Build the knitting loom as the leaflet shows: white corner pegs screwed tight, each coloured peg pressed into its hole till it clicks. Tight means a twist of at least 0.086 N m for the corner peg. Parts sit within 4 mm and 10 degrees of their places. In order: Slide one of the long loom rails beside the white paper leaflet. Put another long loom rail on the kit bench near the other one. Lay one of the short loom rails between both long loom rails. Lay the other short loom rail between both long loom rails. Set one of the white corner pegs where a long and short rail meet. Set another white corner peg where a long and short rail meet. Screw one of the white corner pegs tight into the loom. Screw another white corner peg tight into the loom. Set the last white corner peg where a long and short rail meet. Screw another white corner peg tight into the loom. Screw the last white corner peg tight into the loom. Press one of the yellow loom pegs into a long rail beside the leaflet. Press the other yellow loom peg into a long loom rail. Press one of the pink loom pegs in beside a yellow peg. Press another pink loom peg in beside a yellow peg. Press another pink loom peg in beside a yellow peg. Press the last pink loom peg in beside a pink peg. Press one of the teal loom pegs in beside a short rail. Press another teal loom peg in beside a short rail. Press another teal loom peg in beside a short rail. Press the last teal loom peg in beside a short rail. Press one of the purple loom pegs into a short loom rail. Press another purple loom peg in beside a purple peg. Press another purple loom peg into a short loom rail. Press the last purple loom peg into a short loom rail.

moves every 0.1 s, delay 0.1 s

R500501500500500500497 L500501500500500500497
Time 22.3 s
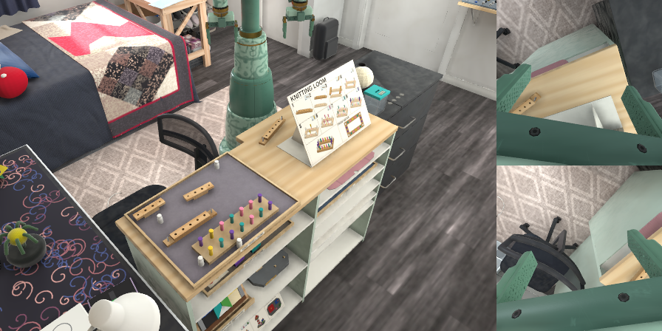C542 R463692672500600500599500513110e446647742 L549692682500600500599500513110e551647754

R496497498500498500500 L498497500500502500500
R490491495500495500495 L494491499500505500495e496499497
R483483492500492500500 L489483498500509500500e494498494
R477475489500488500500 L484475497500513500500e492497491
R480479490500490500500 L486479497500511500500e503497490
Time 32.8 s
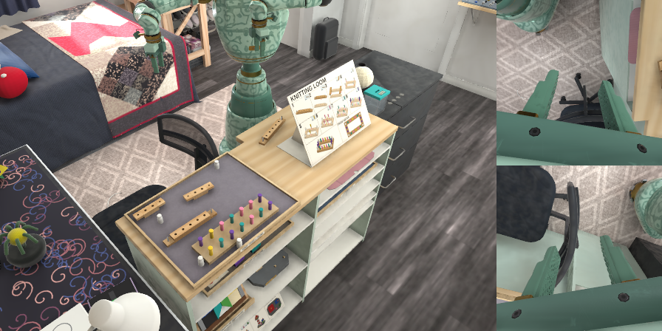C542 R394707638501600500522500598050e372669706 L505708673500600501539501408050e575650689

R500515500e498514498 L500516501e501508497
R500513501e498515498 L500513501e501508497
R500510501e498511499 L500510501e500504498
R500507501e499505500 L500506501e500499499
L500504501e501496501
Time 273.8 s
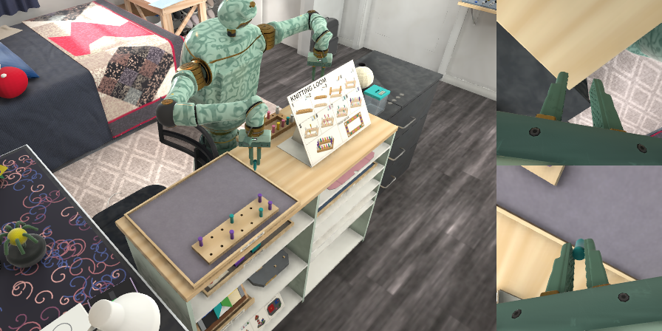C542 R496739518499599485400500510014e424688524 L575741669500600500401500516028e573697741

R510502555501509500500
R510501555501509500500
R511501555501507500500
R511501556501506500500
R511501556501506500500
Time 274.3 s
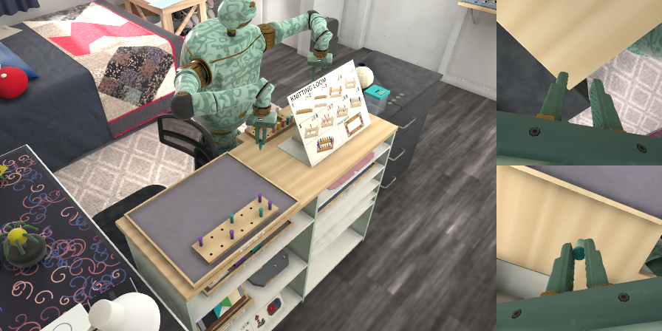C542 R503739548497599486403500525014e437682525 L575741669500600500401500516028e573697741

R511501555501505500500
R512502555501504500500
R512501555501503500500
R512501555501503500500
R512501556
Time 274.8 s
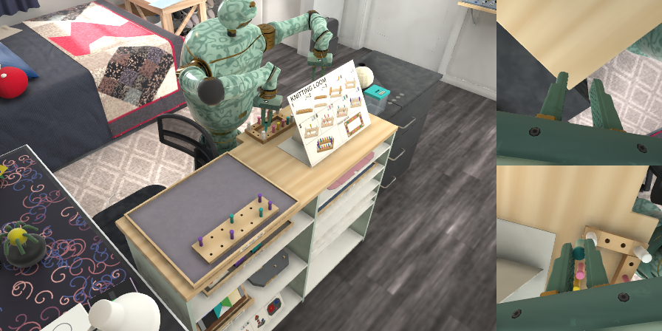C542 R510739580495599486406500534014e465671535 L575741669500600500401500516028e573697741

R512501556502502500500
R512501555502502500500
R512501555501502499500
R511502555501502499500
R510509548501502500500
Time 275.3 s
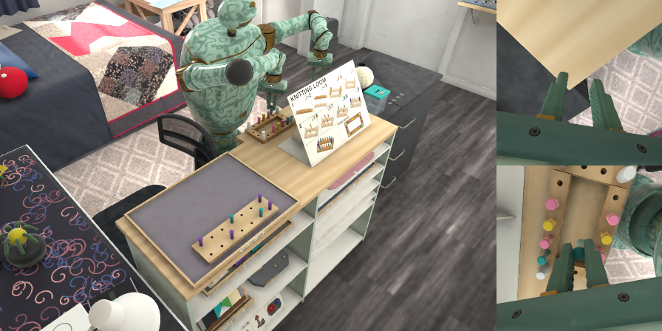C542 R516739606495599486407500537014e483666551 L575741669500600500401500516028e573697741

R508517538501502500500
R504521523
R502520509
R500513502
hold
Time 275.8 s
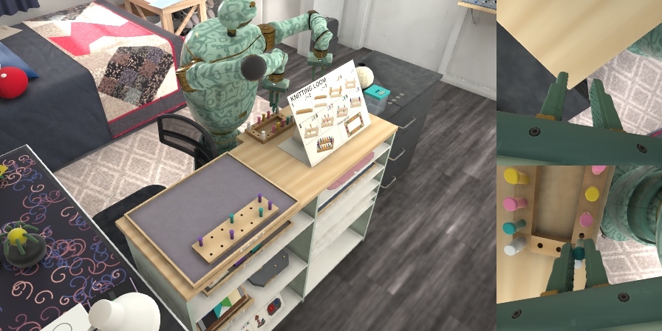C542 R519747620494599487408500539014e496669564 L575741669500600500401500516028e573697741

hold
R500501501
hold
R499503499
R498505498
R498506499
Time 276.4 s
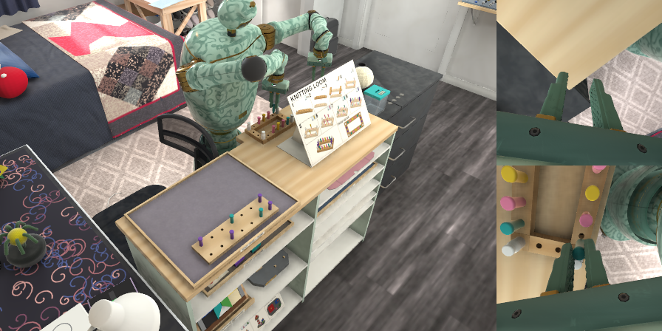C542 R519748620494599487408500539014e496670564 L575741669500600500401500516028e573697741

R499506500
R500508500
R500511500
R499514500
R499516500
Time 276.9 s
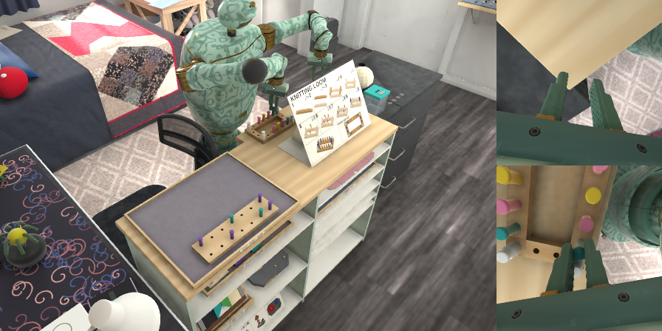C542 R519752619494599487408500539014e497673564 L575741669500600500401500516028e573697741

R499514500
R499509500
R499504500
R499498500
R499497500
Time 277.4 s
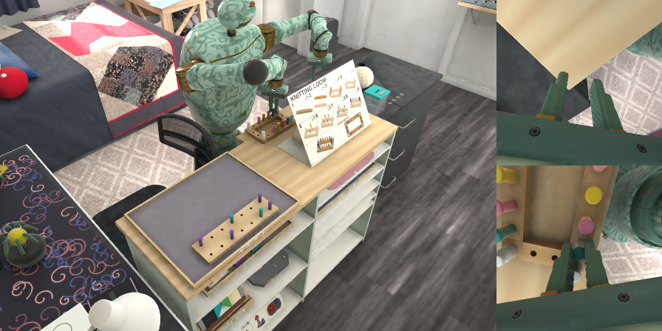C542 R519754619495599487408500539014e497673564 L575741669500600500401500516028e573697741

R499498500
hold
hold
R500503500
R500504500500500500512
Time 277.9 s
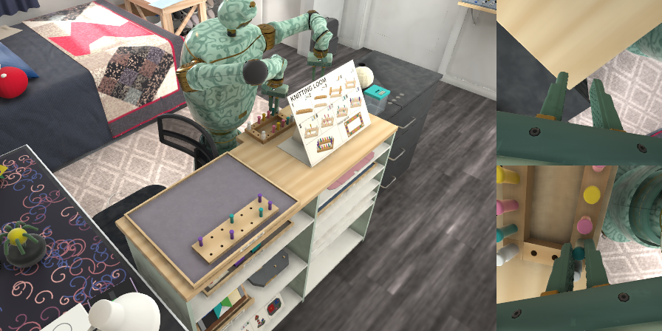C542 R519753619494599487408500539014e497673564 L575741669500600500401500516028e573697741

R499503500
hold
hold
R500500500
R500492500
R499483498
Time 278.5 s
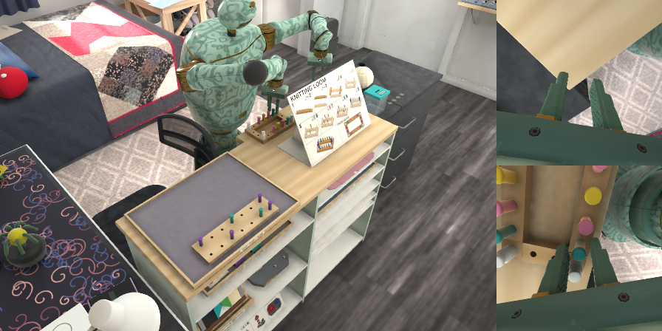C542 R519753619494599487408500539026e497672564 L575741669500600500401500516028e573697741

R496479486
R492481473501501500500
R489490460501502500500
R487498451501502499500
R486501448
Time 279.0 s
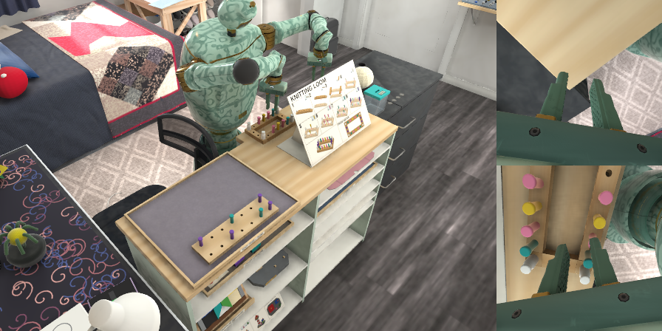C542 R515744606495599489409500540026e483668549 L575741669500600500401500516028e573697741

R486502449500501500500
R486502449500502500500
R486502448501502500500
R486502448501502500500
R486502448500502500500
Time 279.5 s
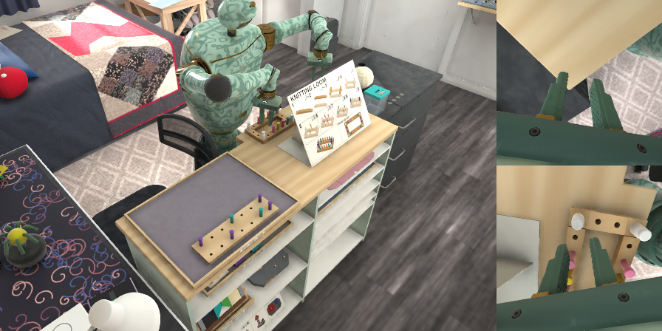C542 R508744580496600491410500543026e463672533 L575741669500600500401500516028e573697741

R486502448500502500500
R486502448
R486502447500501500500
R486502448500502499500
R486502448500502499500
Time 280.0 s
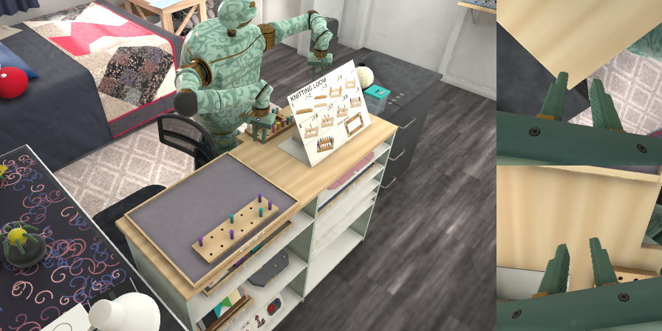C542 R500744552496600493411500545026e437680525 L575741669500600500401500516028e573697741

R486502447500502500500
R486502448501502500500
R486502448
R486502447500502500500
R486502447500502499500
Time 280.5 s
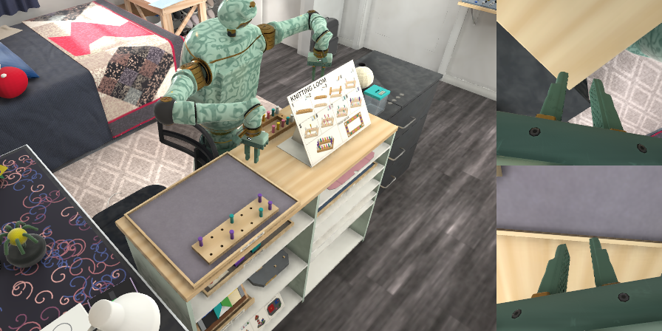C542 R491745521497600496413499548026e420688525 L575741669500600500401500516028e573697741

R486501448500502499500
R486501448500502500503
R486502448500502500500
R486502448
R487502448500501499500
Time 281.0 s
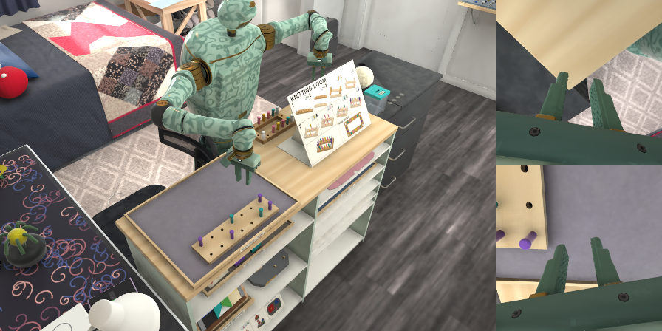C542 R484745492498600499414499552029e420691524 L575741669500600500401500516028e573697741

R487502449500502499500
R488502453500502499500
R489502459
R492502469499501500500
R494501479
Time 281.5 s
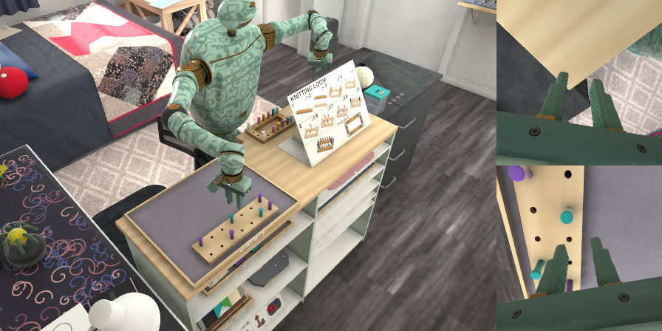C542 R477745467500600501416500554029e432693523 L575741669500600500401500516028e573697741

R497501490
R499501497
hold
hold
R500510499
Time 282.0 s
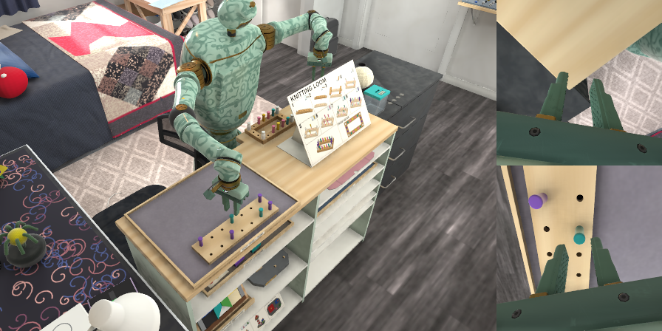C542 R476745464500600500416500554029e434693523 L575741669500600500401500516028e573697741

R500518499
R500520499e502503500
R500516500
R500510500
R499504500
